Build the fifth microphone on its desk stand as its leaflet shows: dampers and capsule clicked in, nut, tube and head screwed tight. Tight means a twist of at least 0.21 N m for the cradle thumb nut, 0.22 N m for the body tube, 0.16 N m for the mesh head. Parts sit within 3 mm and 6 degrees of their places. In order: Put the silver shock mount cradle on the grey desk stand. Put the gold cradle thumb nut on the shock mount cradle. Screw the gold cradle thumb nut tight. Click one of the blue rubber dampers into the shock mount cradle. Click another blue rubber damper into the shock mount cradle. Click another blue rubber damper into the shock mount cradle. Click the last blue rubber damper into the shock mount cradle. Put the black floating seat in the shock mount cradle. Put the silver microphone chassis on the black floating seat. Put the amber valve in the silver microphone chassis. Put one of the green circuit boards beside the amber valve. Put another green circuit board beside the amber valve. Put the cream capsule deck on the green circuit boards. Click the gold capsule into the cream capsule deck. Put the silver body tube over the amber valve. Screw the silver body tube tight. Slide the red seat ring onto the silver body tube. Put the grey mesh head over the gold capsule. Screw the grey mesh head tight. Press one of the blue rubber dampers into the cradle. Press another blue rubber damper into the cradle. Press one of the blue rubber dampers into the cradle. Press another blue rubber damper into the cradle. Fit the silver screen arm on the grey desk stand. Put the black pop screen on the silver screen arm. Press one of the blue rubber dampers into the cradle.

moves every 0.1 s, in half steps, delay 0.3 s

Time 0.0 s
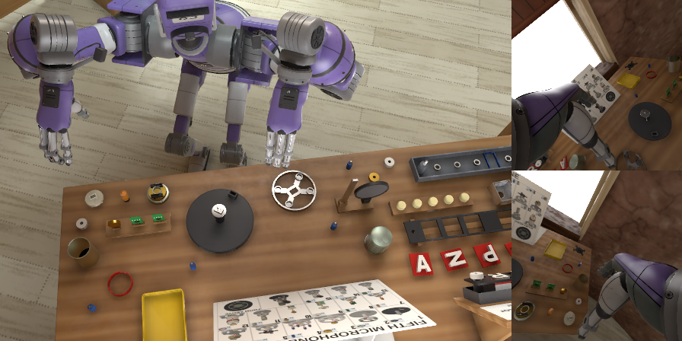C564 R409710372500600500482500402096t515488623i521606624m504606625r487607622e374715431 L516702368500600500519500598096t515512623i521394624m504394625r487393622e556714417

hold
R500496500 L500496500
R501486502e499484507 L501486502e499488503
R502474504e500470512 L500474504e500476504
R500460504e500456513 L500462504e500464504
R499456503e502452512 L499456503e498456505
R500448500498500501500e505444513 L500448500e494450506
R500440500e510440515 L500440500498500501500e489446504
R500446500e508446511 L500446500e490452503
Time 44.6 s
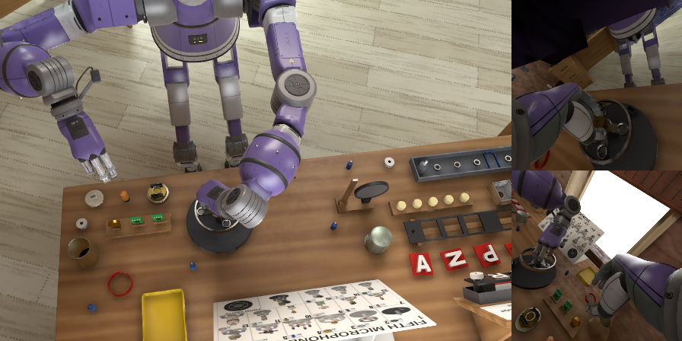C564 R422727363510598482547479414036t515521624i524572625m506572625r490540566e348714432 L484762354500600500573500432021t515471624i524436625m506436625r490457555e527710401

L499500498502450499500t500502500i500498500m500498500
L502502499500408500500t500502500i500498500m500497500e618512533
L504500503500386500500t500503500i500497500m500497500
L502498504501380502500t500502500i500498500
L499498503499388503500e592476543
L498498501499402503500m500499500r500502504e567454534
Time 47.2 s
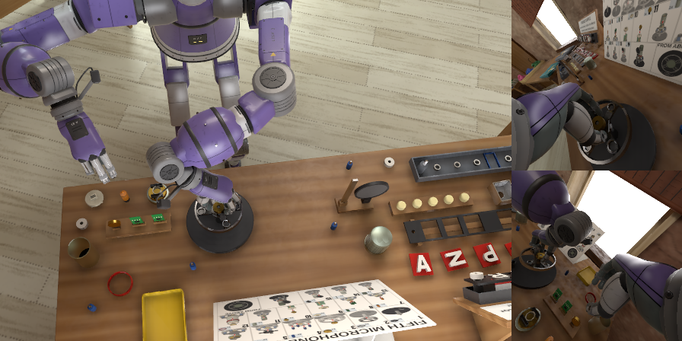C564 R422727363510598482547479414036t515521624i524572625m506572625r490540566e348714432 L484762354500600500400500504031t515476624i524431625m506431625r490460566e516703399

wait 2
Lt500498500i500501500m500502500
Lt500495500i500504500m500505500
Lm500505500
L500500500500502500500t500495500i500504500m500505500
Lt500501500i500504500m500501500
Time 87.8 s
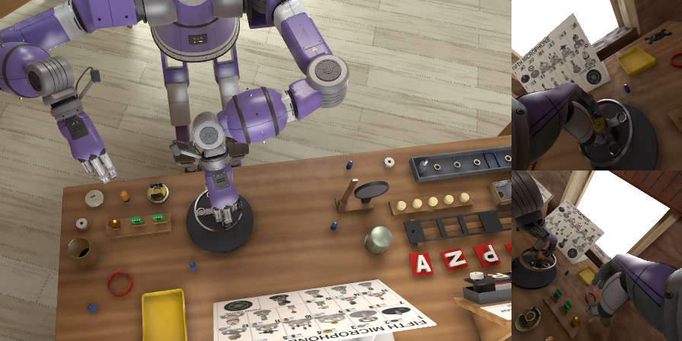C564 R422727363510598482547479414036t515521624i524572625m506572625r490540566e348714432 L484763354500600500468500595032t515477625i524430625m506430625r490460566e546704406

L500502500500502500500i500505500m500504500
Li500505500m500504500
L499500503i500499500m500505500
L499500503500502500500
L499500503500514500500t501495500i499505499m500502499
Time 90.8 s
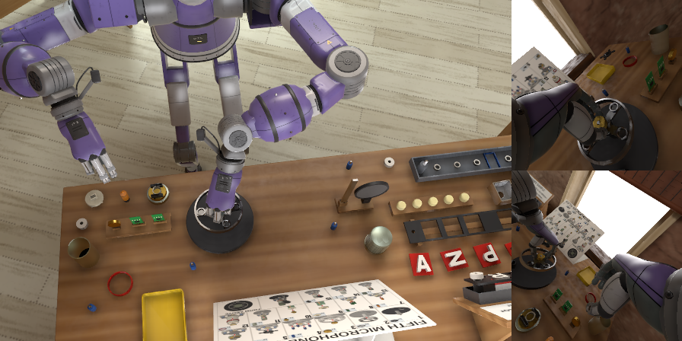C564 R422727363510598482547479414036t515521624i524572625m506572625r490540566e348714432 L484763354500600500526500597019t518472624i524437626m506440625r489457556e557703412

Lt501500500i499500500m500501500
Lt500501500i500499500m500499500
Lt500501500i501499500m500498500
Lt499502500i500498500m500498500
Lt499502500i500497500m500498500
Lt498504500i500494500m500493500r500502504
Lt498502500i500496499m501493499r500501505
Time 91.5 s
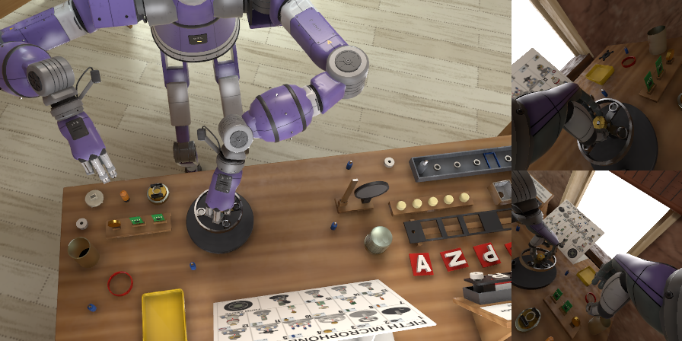C564 R422727363510598482547479414036t515521624i524572625m506572625r490540566e348714432 L484763354500600500527500596023t519474624i525435626m506437625r489457556e557703412

Lt498500500r501501505
Lt498499500m501499500r501501505
Lr500501505
Lr500501504
L500496500t500501500m499500500
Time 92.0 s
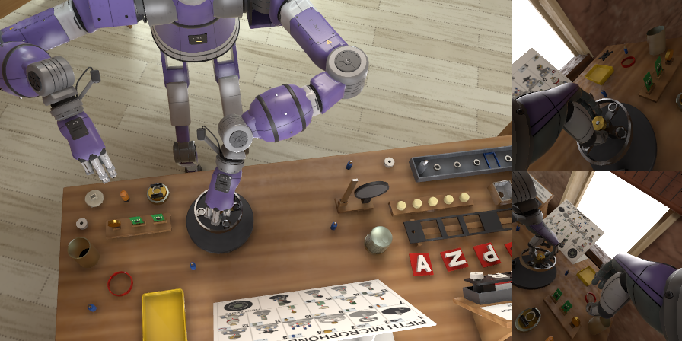C564 R422727363510598482547479414036t515521624i524572625m506572625r490540566e348714432 L484763354500600500527500596032t516477624i524430625m506429625r490458561e557703412

L498476496500496500500t500501500m500499500
L492458486498490501500
L480466459497468499500e453480473
L464490433496448500500e414492456
L452510412496444500500e392508452
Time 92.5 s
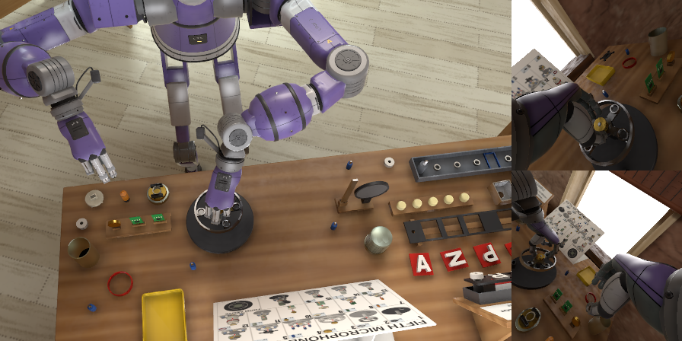C564 R422727363510598482547479414036t515521624i524572625m506572625r490540566e348714432 L483760353500600500525500597033t515477624i524430625m506429625r490460566e557702412

L448524405496454500500e381520458
L452540408497474499500
L456552415
L469560439497498499500
L482560467
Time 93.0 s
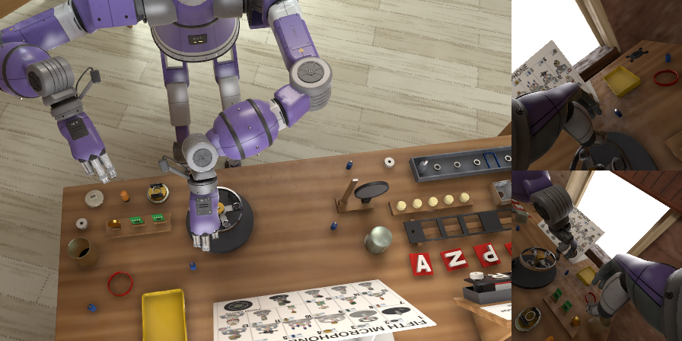C564 R422727363510598482547479414036t515521624i524572625m506572625r490540566e348714432 L473760334500600498487502599033t515477624i524430625m507429625r490460566e536702402

L495538487
hold
hold
hold
hold
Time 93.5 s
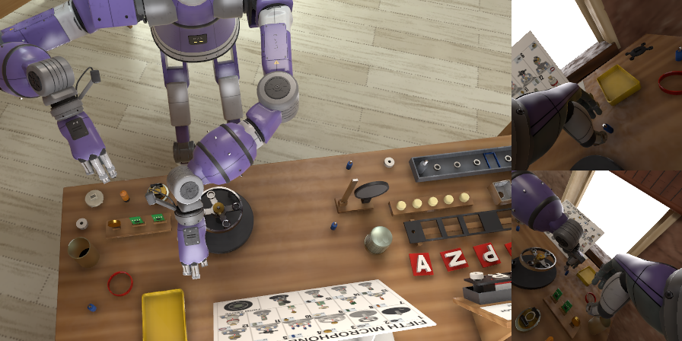C564 R422727363510598482547479414036t515521624i524572625m506572625r490540566e348714432 L468772323501600497485503599033t515477624i524430625m507429625r490460566e519711400

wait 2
L500522500t500499500m500501500
L500544500t500493499i499502500m499504499
L498548501500502500500t500499500i499501500m500502500
L500534500t500496500i499501500m500502500e492512502
L501518502t501487497i499506499m500506498r500500498
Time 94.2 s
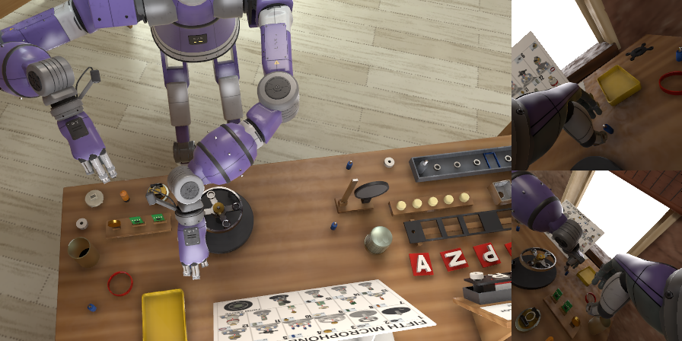C564 R422727363510598482547479414036t515521624i524572625m506572625r490540566e348714432 L468773323501600496485504599033t515477624i524430625m507429625r490460566e519712400

L498506501t500500501i501500500m500501500r500500501
Lt500492498i500505499m500505499r500500499
Lt499507502i501499501m500498502r500500501
Lm500498501
hold
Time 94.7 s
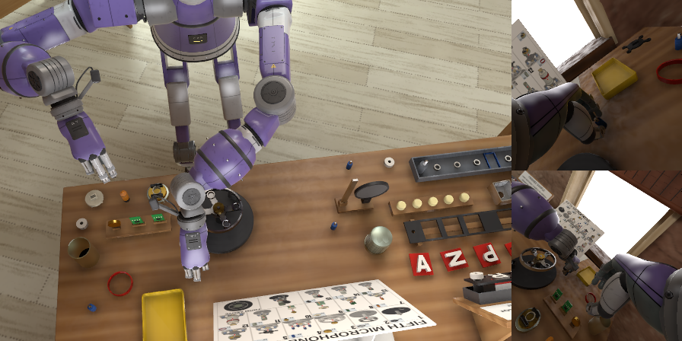C564 R422727363510598482547479414036t515521624i524572625m506572625r490540566e348714432 L468781323501600497485504599017t516467623i523434624m506435624r490460565e517715401

Li500499500
Lt500501500
Lt500496500i500503500m500503500
Lt500494500i500505500m500505500
Lt500494500i500505500m500505500
Lt500495500i500505500m500505500
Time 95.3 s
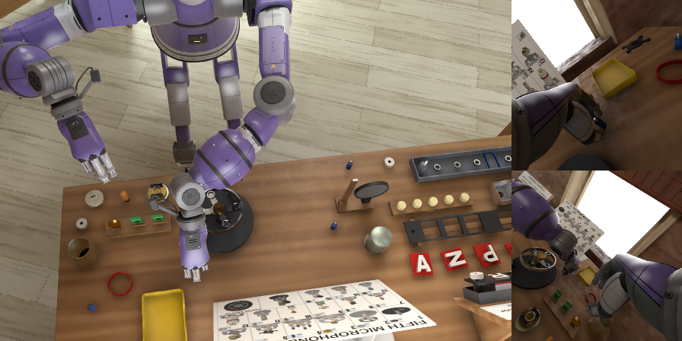C564 R422727363510598482547479414036t515521624i524572625m506572625r490540566e348714432 L468781323501600496486504599025t515473625i524433625m506433625r490460566e517715401

Lt500495500i500505500m500505500
Lt500495500i500505500m500505500
Lt500495500i500506500m500505500
Lt500500499i500501500m500506500
Lt500498499i499502499m500501499
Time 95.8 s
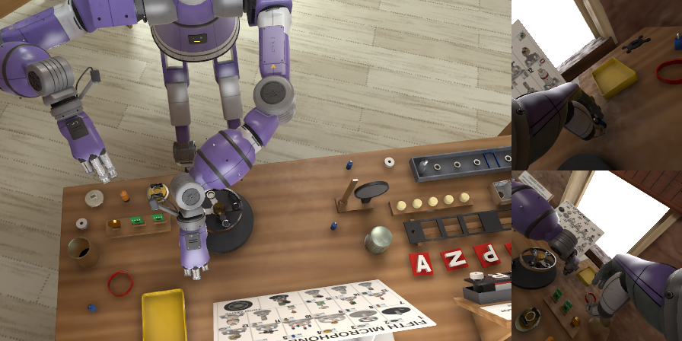C564 R422727363510598482547479414036t515521624i524572625m506572625r490540566e348714432 L468781323501600496486504599010t515465625i524440626m506441626r490460566e517715401

Lt501490497i498505498m500502498r500500499
Lt502484495i498507497m500503497r500500497
Lm499505498
L500498500i499508498r500500497
L500482500t502487496r500500497
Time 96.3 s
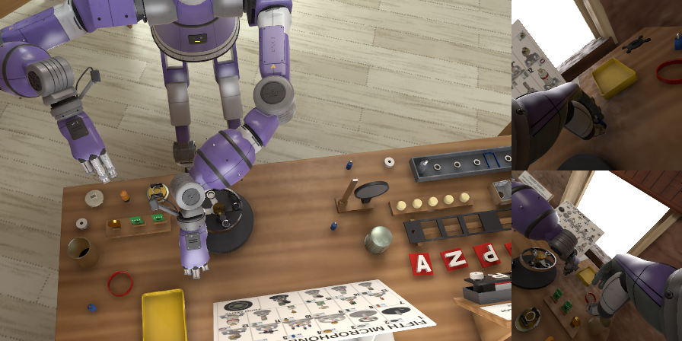C564 R422727363510598482547479414036t515521624i524572625m506572625r490540566e348714432 L468781323501600496486504599006t514464625i524442626m506443625r490460565e517715401

L501462502500498500500i498509497
L503432510500492500500i498510496r500500497
L504410525500486500500
L509400554500478500500i497511496r500499497e540436499
L515412585502474499500t503486495i497511496m500504498e547438502
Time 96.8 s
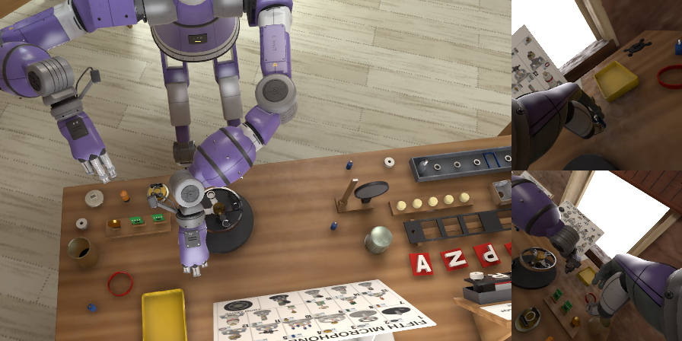C564 R422727363510598482547479414036t515521624i524572625m506572625r490540566e348714432 L468776323501600496484504599003t514461624i525441626m505446625r490460561e518714400

L519436606502474499500t503484495i497512496r500499498e552452508
L519460610503478501500t503483494m500505498r500499499e549468510
L517490589503484501500i497513495r500499499e533490507
L513512557504490498500r500499499
L505514529
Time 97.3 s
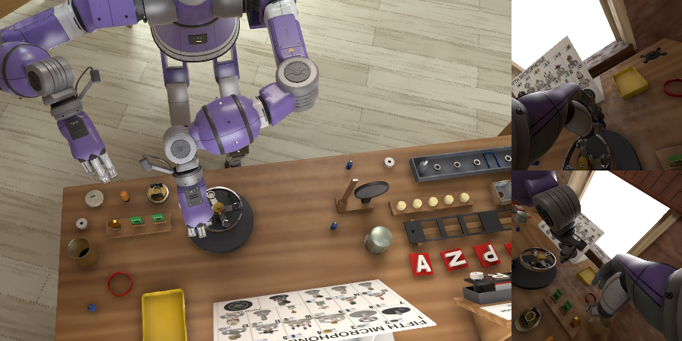C564 R422727363510598482547479414036t515521624i524572625m506572625r490540566e348714432 L471755342501600496466504594003t514461624i525441626m505446624r490459557e529700401

L501506511502498499500
Lt504489496i497510496m501502498r500499500
hold
Li497511496m500502499
hold
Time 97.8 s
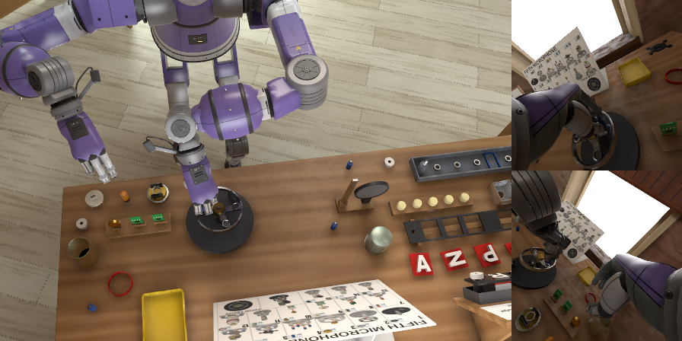C564 R422727363510598482547479414036t515521624i524572625m506572625r490540566e348714432 L473756353501600497460504591002t514461624i525442626m505446625r490457556e534700402

hold
L500504500498500501500
L501508502496500502500
L500512504493500504500
L498512505493500504500
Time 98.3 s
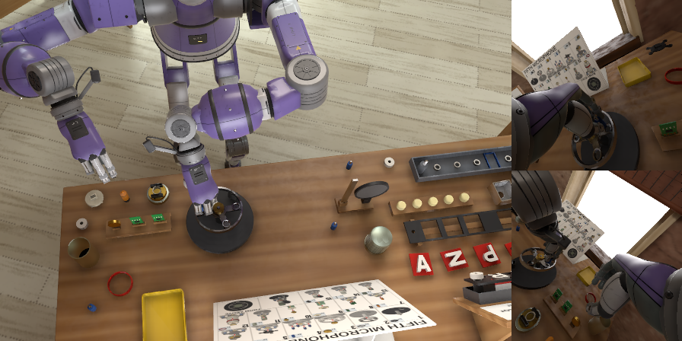C564 R422727363510598482547479414036t515521624i524572625m506572625r490540566e348714432 L473756353501600497460503592003t514461624i525441626m506446624r490456556e534700402

L499512503495500503500
L501512502496500502500
L500512500
L500512500
L500512500
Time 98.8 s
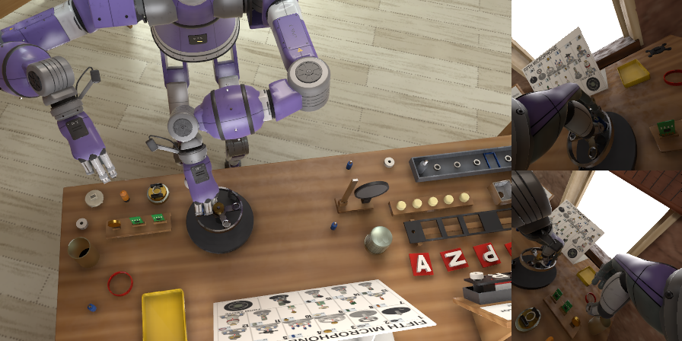C564 R422727363510598482547479414036t515521624i524572625m506572625r490540566e348714432 L473759353499600492460507591003t514461624i525441626m506446624r490456556e535702402

L500512500
L500512500
L500514500t503487496i497513495
L500500500t504485495i496514495m500503499
Lt504484495
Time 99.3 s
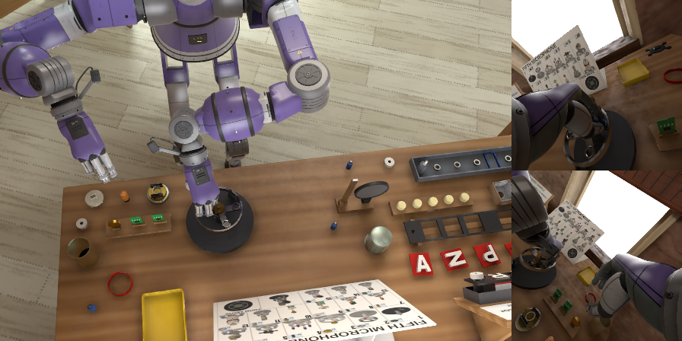C564 R422727363510598482547479414036t515521624i524572625m506572625r490540566e348714432 L473761353498600491460508591003t514461624i525441626m506446624r490456556e535704402

Lt504484494
hold
Li498514495
hold
Lt503488496i498510496
Lt501496499i498503499m500501500
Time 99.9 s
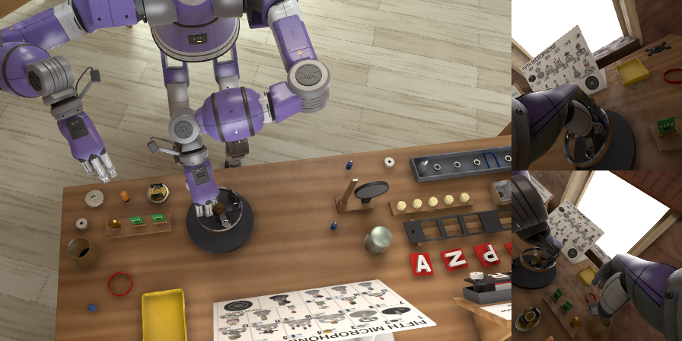C564 R422727363510598482547479414036t515521624i524572625m506572625r490540566e348714432 L473761353498600491460507591003t514461624i525441626m506446625r490456556e535704402

Lt500501500i499499500m500499500
Lt500501500i499499500m500498500
Lt500502500i499498500m500498500
Lt500502500i499498500m500497500
Lt500506500i499495500m500493501r500501501
Lt501508500i500494499m500489501r500502505
Li500497499r500501505
Li500500499m501496500r500501505
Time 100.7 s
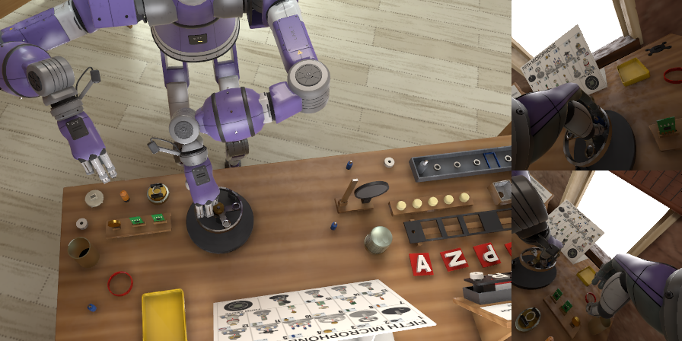C564 R422727363510598482547479414036t515521624i524572625m506572625r490540566e348714432 L473761353498600491460507591009t514464624i524437626m505443624r490457556e535704402

Lm501500500r500501505
Li500501500r500501504
Lr500501503
hold
L500494500
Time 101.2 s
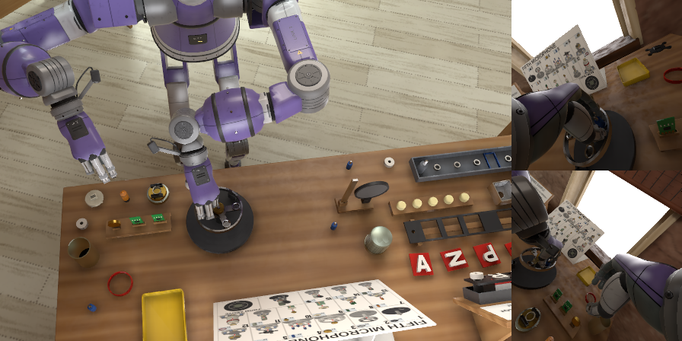C564 R422727363510598482547479414036t515521624i524572625m506572625r490540566e348714432 L473761353498600491460507591022t515471624i523434625m506434625r490459564e535704402

L502472499r500500501
L512450498500498500500
L555458497500490500500e539474513
L598484496502480499500e568484524
L627506495502470499500e578498530
L633520493504466498500e578508535
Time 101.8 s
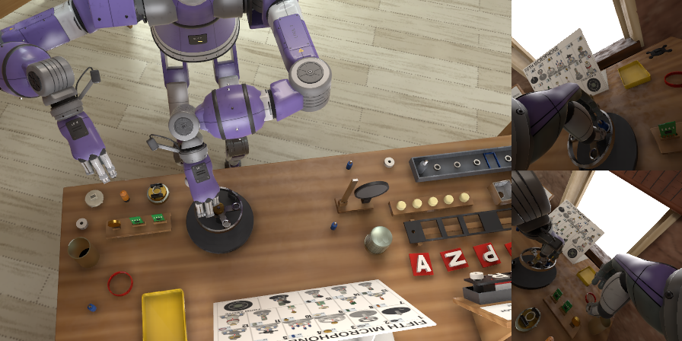C564 R422727363510598482547479414036t515521624i524572625m506572625r490540566e348714432 L475755353498600491459507591022t515472624i524434625m506435625r490460566e539700403

L629524494504464498500e567512534
L633526493504462498500e560512535
L633528493504460498500e556512536
L631528494504460500500e549512535
L630528495503460501500e543512533
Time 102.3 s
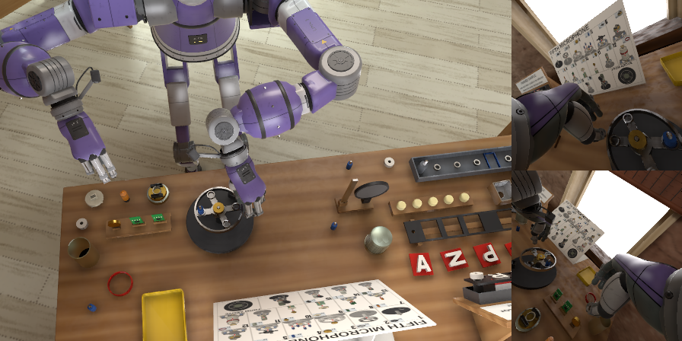C564 R422727363510598482547479414036t515521624i524572625m506572625r490540566e348714432 L507757352501600493435506576022t515472624i524434625m506435625r490460566e557701412

L630528495502462499500e538510532
L627530495502466499500e535514531
L621532493502470499500e529514528
L596540496502478499500e517516518
L566538496502486499500
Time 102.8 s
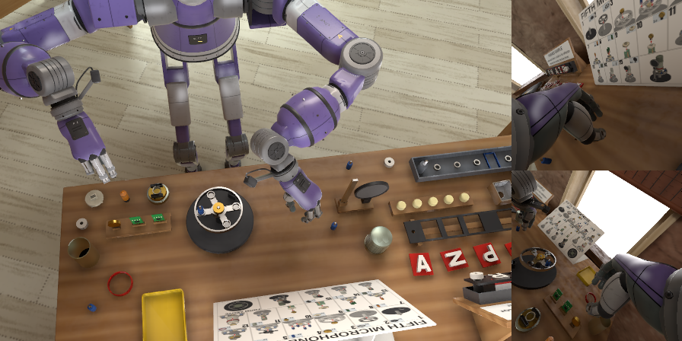C564 R422727363510598482547479414036t515521624i524572625m506572625r490540566e348714432 L541765351503600497413504550022t515472624i524434625m506435625r490460566e569704421

L531526499500494500500
L509510500
hold
hold
hold
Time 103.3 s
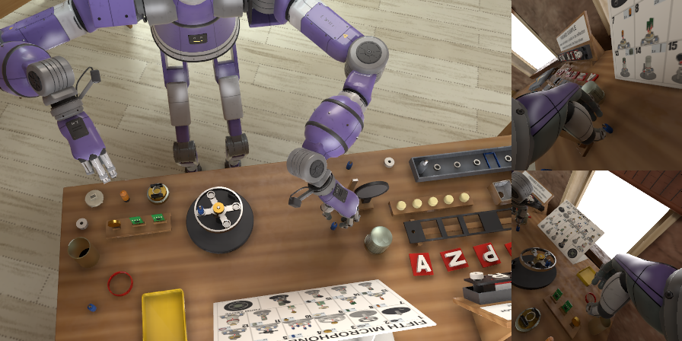C564 R422727363510598482547479414036t515521624i524572625m506572625r490540566e348714432 L559773350503600499407503537022t515472624i524434625m506435625r490460566e571708424

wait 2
L500520500500498500500t500502500i500498500m500498500
L500540500
L501546502
L500532500
L498518501
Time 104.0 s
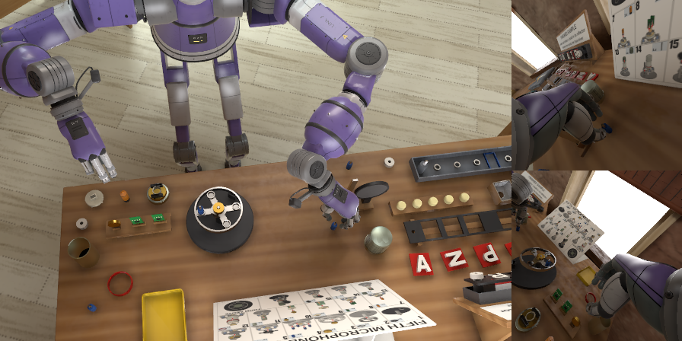C564 R422727363510598482547479414036t515521624i524572625m506572625r490540566e348714432 L559777350503600499407503536025t515473624i524433625m506433625r490460566e570710423

hold
hold
hold
hold
Lt500494500i500505500m500505500
L500500500502500499500
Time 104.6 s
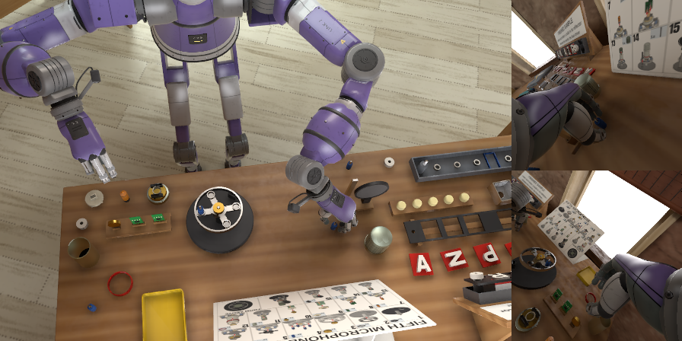C564 R422727363510598482547479414036t515521624i524572625m506572625r490540566e348714432 L559781350503600499407503536026t515474624i524433625m506433625r490460566e570712423

Li500505500m500505500
Lt500495500i500505500m500505500
Lt500496500i500505500m500505500
Lt500496500i500505500m500505500
Lt500495500i500506500m500505500
Lt501500500i500500499m500505500
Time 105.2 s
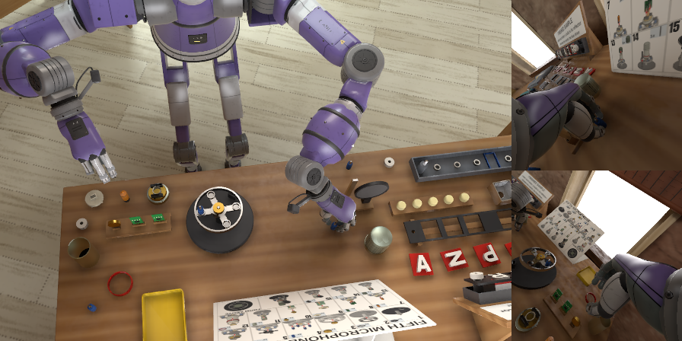C564 R422727363510598482547479414036t515521624i524572625m506572625r490540566e348714432 L559781350504600499407504536010t515466624i524440626m506441625r490460566e570712423

Lt500498499i500503499m500501499
Lt501491497i499505498m500503498r500500499
Lt501485495i498508498m499504497r500500497
hold
L500490500r500500497
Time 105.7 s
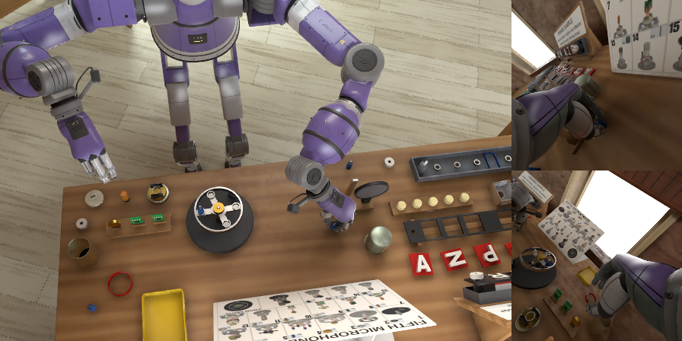C564 R422727363510598482547479414036t515521624i524572625m506572625r490540566e348714432 L559781350504600499407504536008t515466625i524442626m507444625r490460566e570712423

L500474500r500500497
L485450501500502500500i499509497
L459432504500506500500r500500497e499466494
L424428507500510500500e490462485
L397436511500514500500m500504498r500499497e473470471
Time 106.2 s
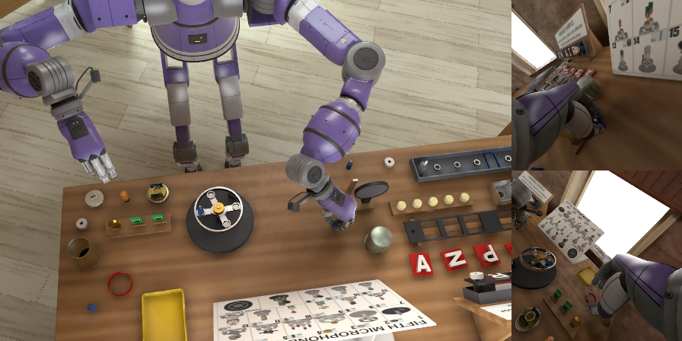C564 R422727363510598482547479414036t515521624i524572625m506572625r490540566e348714432 L559778350504600499407504536005t514463624i524442626m506445625r490460562e570711423

L379450512500516500500t503486495i497510496m500505498r500499497e463480466
L372460513500516500500t503485495i497511496e450484459
L367466516502516499500t504484495m500505498r500499498e441486455
L366464514503516501500e431482453
L366470514503516501500r500499499e422470454
